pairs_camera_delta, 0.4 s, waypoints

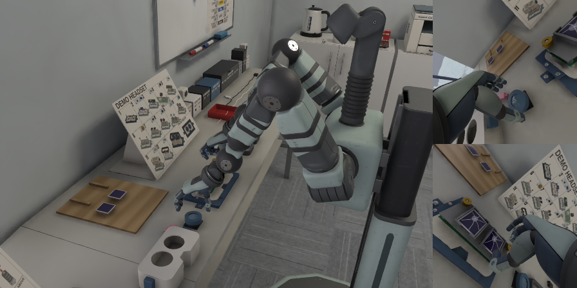R -3 58 1318, 1 89 45, -93 -15 33, 32, tips 13 9 91, 13 70 92, 5 37 62, -9 34 55. L -64 180 1138, -3 88 47, 98 12 -16, 71, tips 12 2 105, 18 -81 106, 3 -82 106, -11 -80 102. Base. Camera 752, 3 -88 -47

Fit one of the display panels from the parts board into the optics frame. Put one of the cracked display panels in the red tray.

R: position x=+0 y=+0 z=+0 grip=+1 thumb thumb_x=+0 thumb_y=-1 thumb_z=+0 index index_x=+0 index_y=+0 index_z=+0 middle middle_x=+0 middle_y=+0 middle_z=-1 ring ring_x=+0 ring_y=+0 ring_z=+0 | L: position x=+0 y=-11 z=-6 rotation rx=-0.2 ry=+0.0 rz=+0.0 grip=+10 thumb thumb_x=+0 thumb_y=+9 thumb_z=-2 index index_x=+0 index_y=-8 index_z=-2 middle middle_x=+0 middle_y=-8 middle_z=+0 ring ring_x=+0 ring_y=-10 ring_z=+0 | base forward=+0 left=+0 turn_left=+0.0
